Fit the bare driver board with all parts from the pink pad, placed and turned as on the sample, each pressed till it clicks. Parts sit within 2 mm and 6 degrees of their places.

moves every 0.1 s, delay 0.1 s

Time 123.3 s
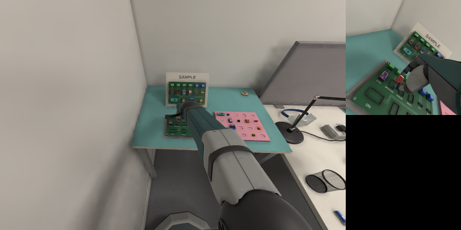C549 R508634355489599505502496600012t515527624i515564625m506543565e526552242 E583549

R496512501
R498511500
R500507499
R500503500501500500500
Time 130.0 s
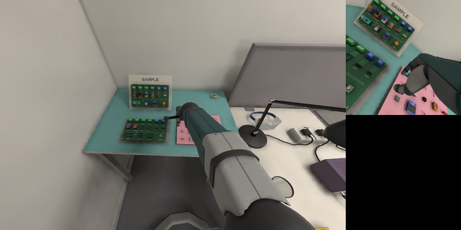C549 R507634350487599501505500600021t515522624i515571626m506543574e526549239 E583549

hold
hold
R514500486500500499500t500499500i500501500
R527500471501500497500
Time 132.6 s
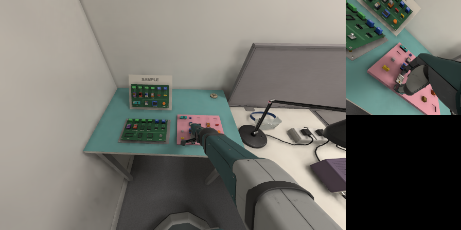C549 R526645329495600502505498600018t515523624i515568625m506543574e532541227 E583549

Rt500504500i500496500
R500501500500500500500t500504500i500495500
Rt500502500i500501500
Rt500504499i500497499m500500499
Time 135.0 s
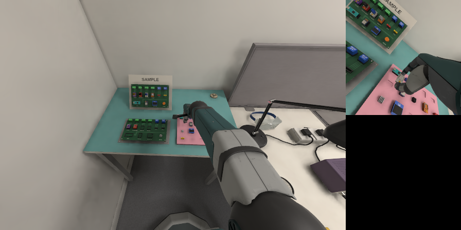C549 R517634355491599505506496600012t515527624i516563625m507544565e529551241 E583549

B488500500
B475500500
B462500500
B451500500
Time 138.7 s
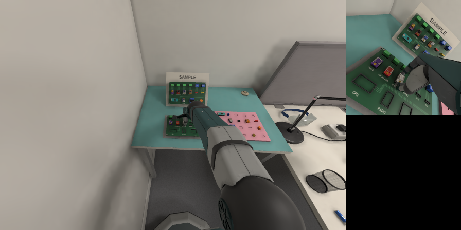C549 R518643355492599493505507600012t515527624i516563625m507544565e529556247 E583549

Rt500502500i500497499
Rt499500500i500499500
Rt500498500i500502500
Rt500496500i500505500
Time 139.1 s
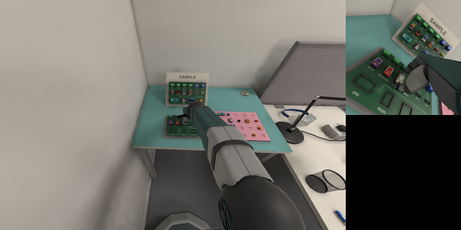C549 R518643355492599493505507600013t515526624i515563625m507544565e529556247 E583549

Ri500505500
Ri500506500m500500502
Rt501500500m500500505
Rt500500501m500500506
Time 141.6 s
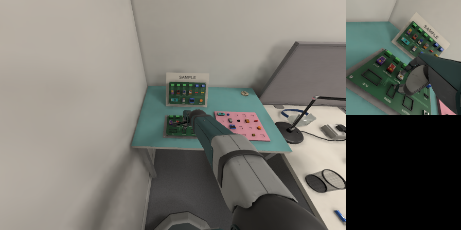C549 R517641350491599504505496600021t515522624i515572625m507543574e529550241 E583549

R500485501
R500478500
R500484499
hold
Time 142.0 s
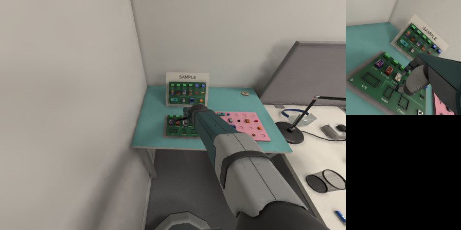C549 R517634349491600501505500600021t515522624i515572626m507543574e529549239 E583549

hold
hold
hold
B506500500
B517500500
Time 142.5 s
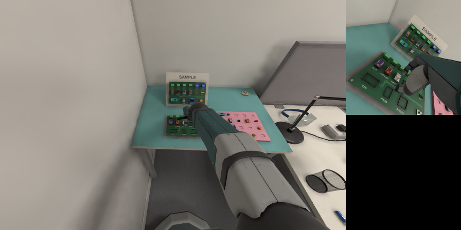C549 R517634349491600500505500600021t515522624i515572626m507543574e529548238 E583549

B531500500
B543500500
B552500500
B559500500
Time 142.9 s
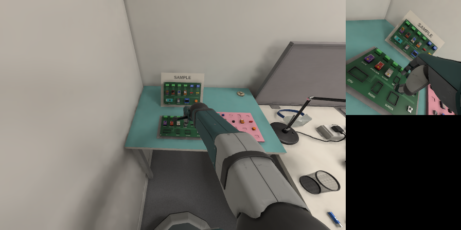C549 R517634349491600500505500600021t515522624i515572626m507543574e530548238 E583549

B563500500
B566500500
B565500500
B562500500
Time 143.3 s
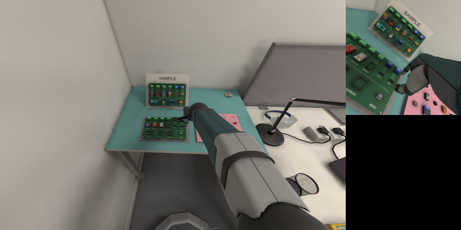C549 R517634349491600500505500600021t515522624i515572626m507543574e529548238 E583549

B556500500
B548500500
B538500500
B526500500
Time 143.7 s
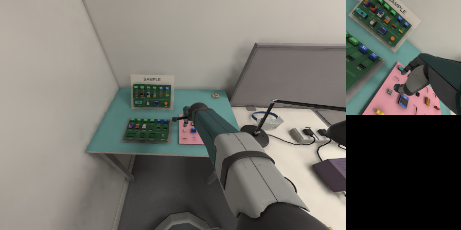C549 R517634349491600500505500600021t515522624i515572626m507543574e529548238 E583549

B513500500
hold
hold
hold
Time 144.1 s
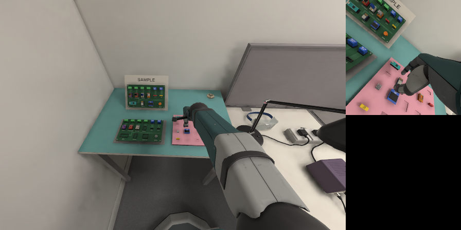C549 R517634349491600500505500600021t515522624i515572626m507543574e529548238 E583549

hold
R521500502500500498500t500499501i501501500
R541500505501501495500
R552500507501501494500t500499500
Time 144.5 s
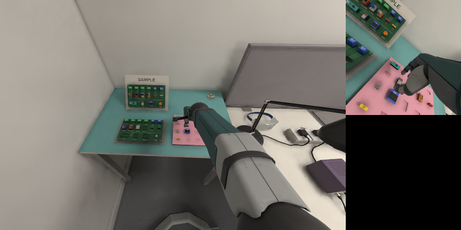C549 R520634349492600500505500600021t515522624i515572626m507543574e531548238 E583549

R551501506501500494500
R548506505500500493500i499500500
R542512505500499494500
R526513503
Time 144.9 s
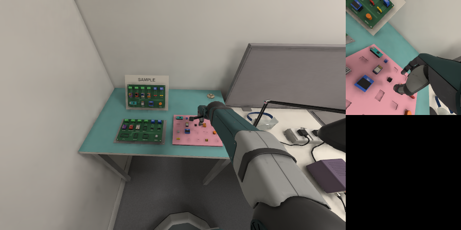C549 R541635352501600501506499600022t515521624i516573626m507544574e537550240 E583549

R511512500
R503507499
hold
R501501500
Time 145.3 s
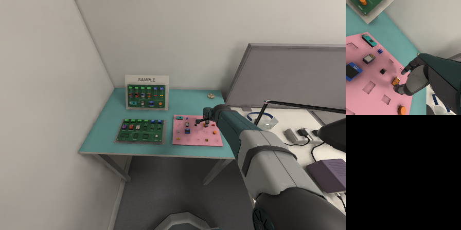C549 R547640352504600501505499600022t515521624i515573626m507543574e539552242 E583549

hold
hold
hold
R500507499
R500514499501500500500
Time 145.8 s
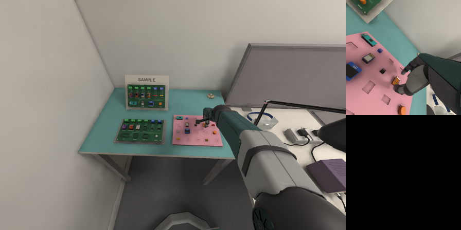C549 R548640353504600501505498600022t515521624i515573626m507543574e539552242 E583549

R500513499
R500507499
hold
hold
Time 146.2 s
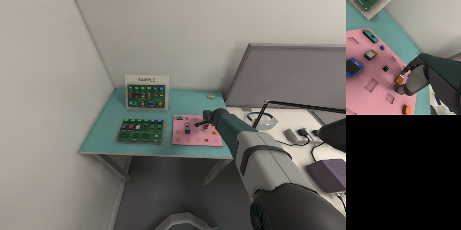C549 R548644352504600502505498600022t515521624i515573626m507543574e539553244 E583549

hold
Rt500504500i500493499
hold
Ri500494500
Rt500504500i500496500
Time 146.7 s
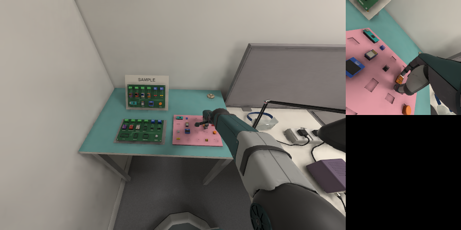C549 R548644352504600502505498600017t515523624i515567625m507543574e539553244 E583549

Rt500504500i500496500
Rt500504500i500495500
Rt500505500i501500500
Rt501504499i501497499
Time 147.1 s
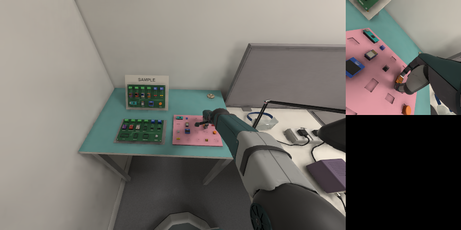C549 R548644352504600502505498600015t515525625i515564626m507543574e539553244 E583549

Rt501507499i501493498m500500497
hold
R500500500m500500497
R500497500t501507499i501494499m500500497
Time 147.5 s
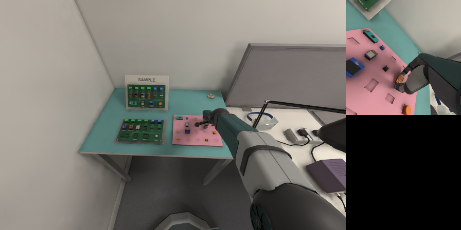C549 R548644352504600502505498600013t515526625i516562625m507544571e539553244 E583549

R500491500m500500497
R500483500t501507498m500500497
R493479500500500501500
R480478502501501503500m500500497
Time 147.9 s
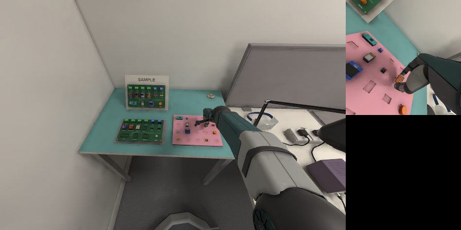C549 R547640352504600502505498600012t515527624i516563626m507544568e539552242 E583549

R466482504502501505500
R456491505503500506500
R460498504502500505500
R474500502501499503500
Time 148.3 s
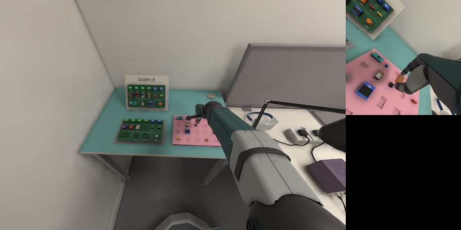C549 R533634354497600505506495600012t516527624i516563626m507544565e535550240 E583549

R487500501
R495500500500499500500
R498500500
hold
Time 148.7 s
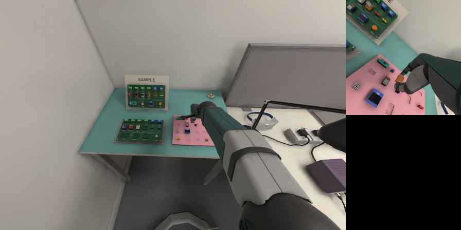C549 R528634355496600505505495600012t516527624i516563626m507544565e533550241 E583549

hold
B497500500
B489500500
B476500500
B464500500
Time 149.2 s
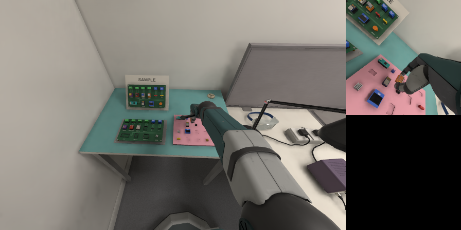C549 R528634355496600505505495600012t516527624i516563626m507544565e532550241 E583549

B453500500
B444500499
B438500499
B435500499
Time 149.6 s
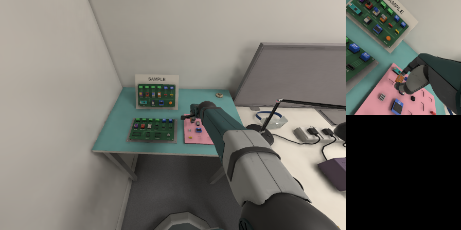C549 R528634355496600505505495600012t516527624i516563626m507544565e532550241 E583549

B434500499
B436500499
B440500500
B447500500
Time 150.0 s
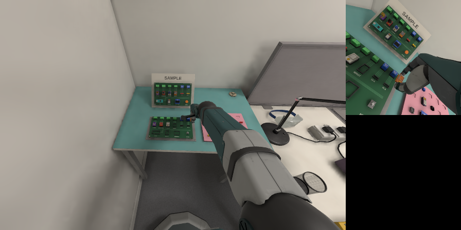C549 R528634355496600505505495600012t516527624i516563626m507544565e533550241 E583549

B457500500
B468500500
B481500500
hold
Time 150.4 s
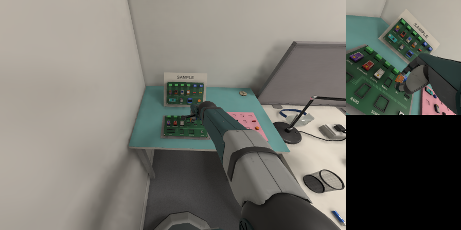C549 R528634355496600505505495600012t516527624i516563626m507544565e533550241 E583549

hold
hold
hold
hold
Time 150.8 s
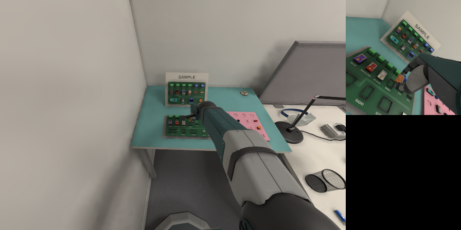C549 R528634355496600505505495600012t516527624i516563626m507544565e532550241 E583549

hold
R500503501495500500500
R499506502491500500500
R499508502489499499500
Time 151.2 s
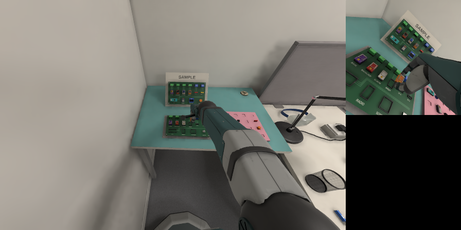C549 R528634355496600503505497600012t516527624i516563626m507544565e533551242 E583549

R499507502490499499500
R500508501493500500500
R500510500497500500500
R500507500
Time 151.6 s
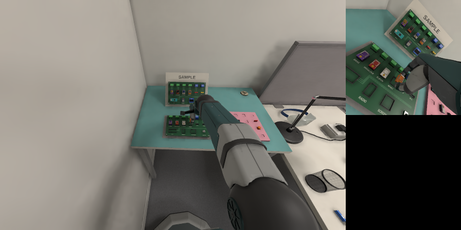C549 R528638355496599489504511599012t516527624i516563626m507544565e532556247 E583549

R500503500
hold
hold
hold
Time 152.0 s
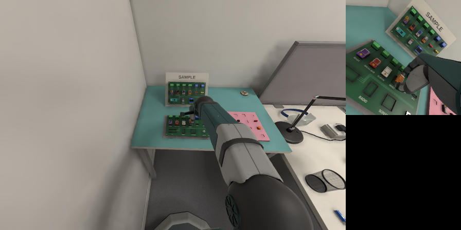C549 R528640355497599488504512599012t516527624i516563626m507544565e532557248 E583549

R499503499503500500500
R498506497505500500500
R498507497504500500500
R499505499
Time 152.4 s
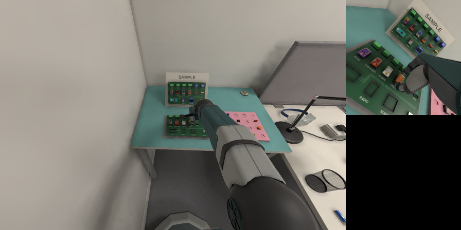C549 R527642355496600493504507600012t516527624i516563626m507544565e532556247 E583549

hold
hold
hold
Rt500503500i500497499
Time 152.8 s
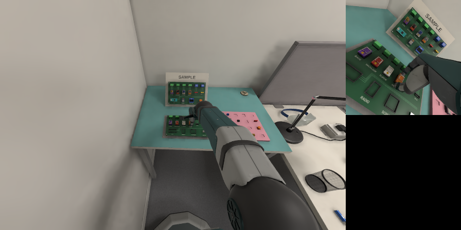C549 R527642355496600494504507600012t516526624i516562626m507544565e532556247 E583549

Rt499500500i500500501
R500501500t500498500i500502500
Rt500496500i500504500
Rt500495500i500509499m500500502
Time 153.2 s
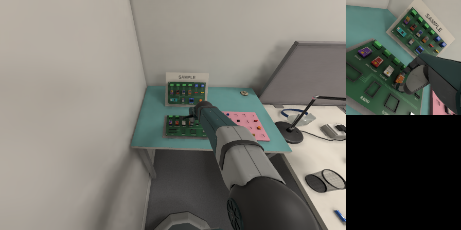C549 R527643355496600494504507600015t516524624i516563626m507544565e532556247 E583549

Rt500495500m500500505
Rt499500500m500500506
Rt500502500i500501500m499500506
R500495500
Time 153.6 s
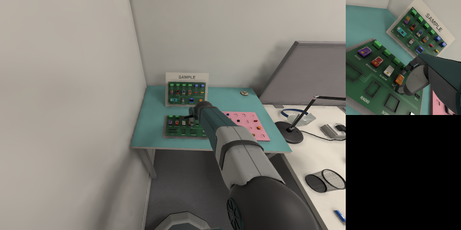C549 R527643355496600493504507600022t515521624i516572625m507544571e532556247 E583549

R500487499i499500500
R500485493502500500500m500500501
R499490482506501501500
R499496480507501501500
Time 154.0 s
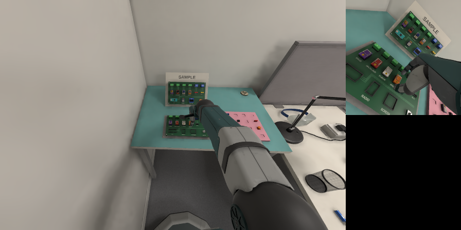C549 R527638353496600496504504600021t515522624i515572625m506543573e532554245 E583549

R499499488
hold
hold
hold
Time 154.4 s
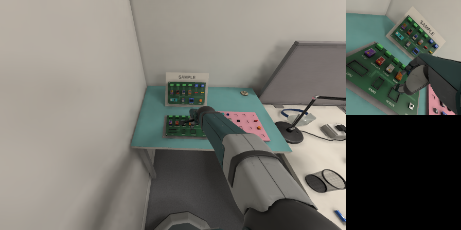C549 R526638349495600501505499600021t515522624i515572625m506543574e532549239 E583549

hold
R500501500
hold
hold
R500502499
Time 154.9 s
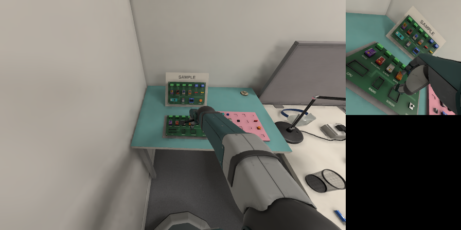C549 R526638349495600501505500600021t515522624i515572625m506543574e532549239 E583549

R500506499
R500512498
R500515498
R500517497
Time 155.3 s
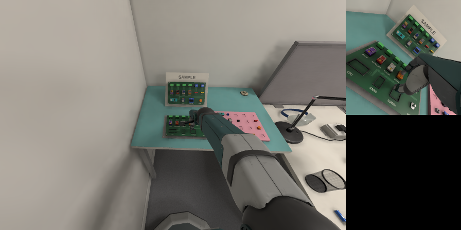C549 R526640349495600501505499600021t515522624i515572625m506543574e532549240 E583549

R500518497i500499501
R500518497
R500516497
R500506499
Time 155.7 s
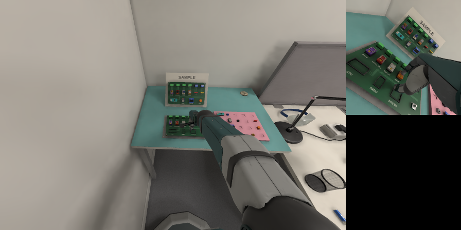C549 R526641349495600505505496600021t515522624i515572625m506543574e532549240 E583549

R500495500i501499501
R500485501
R500478500
R500484499
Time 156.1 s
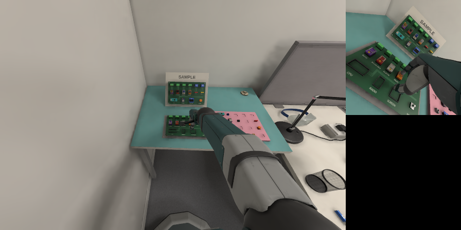C549 R526638348495600501505499600020t515522624i516572626m506543574e532548238 E583549

Ri499500499
hold
hold
R500499500
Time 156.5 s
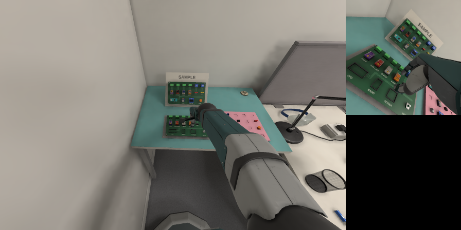C549 R526634348495600501505500600020t515522624i515571625m506543574e532548237 E583549

B506500500
B517500500
B531500500
B542500500
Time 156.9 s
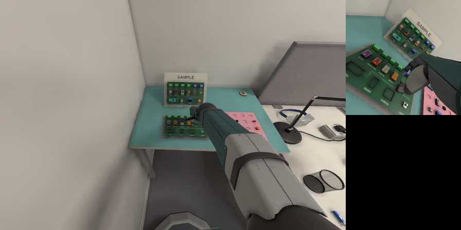C549 R527634349496600501505500600020t515522624i515571625m506543574e531548237 E583549

B552500501
B559500501
B564500501
B566500501
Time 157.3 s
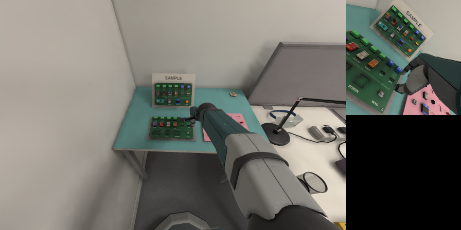C549 R526634348495600501505500600020t515522624i515571625m506543574e529548237 E583549

B567500501
B564500501
B558500500
B550500500
